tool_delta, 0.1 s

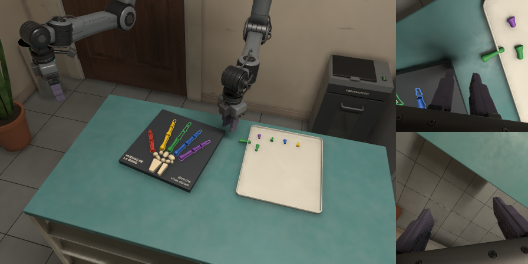R -494 705 897, 1 100 0, 46 -1 -89, 94. L 117 819 833, 0 100 0, 63 1 -78, 27. Base. Camera 892, 0 72 70, 100 0 0

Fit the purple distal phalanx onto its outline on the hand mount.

R500500500 L539536501499500458500
